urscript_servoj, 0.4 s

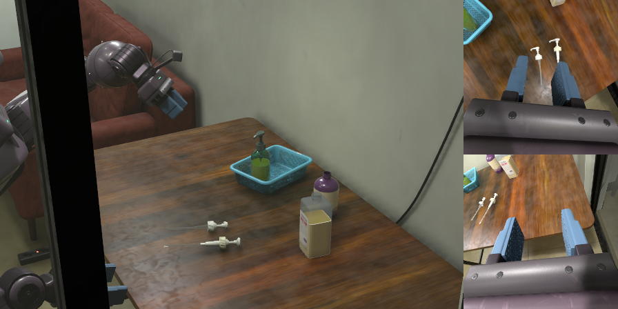R joints 57 87 -10 130 -110 25 28, 699 -200 261, 64 71 -29, 70 -69 -16, 52. L joints -10 85 80 135 78 -79 -133, 576 440 341, 71 7 -70, 12 -99 2, 35. Torso joints 60. Camera 1289 -1253 1115, -28 85 -44, 95 31 -1
servoj([0.9911, 1.5180, -0.1794, 2.2662, -1.9185, 0.4410, 0.4849]) # right
rq_move(113) # right
servoj([-0.1811, 1.4788, 1.4049, 2.3535, 1.3651, -1.3803, -2.3262]) # left
rq_move(161) # left
set_torso([0.060])

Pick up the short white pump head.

servoj([1.3039, 1.2441, -0.4323, 2.1024, -1.6602, 0.5571, 0.1633]) # right
servoj([-0.2532, 1.6064, 1.1819, 2.3122, 1.2579, -1.2741, -2.1398]) # left
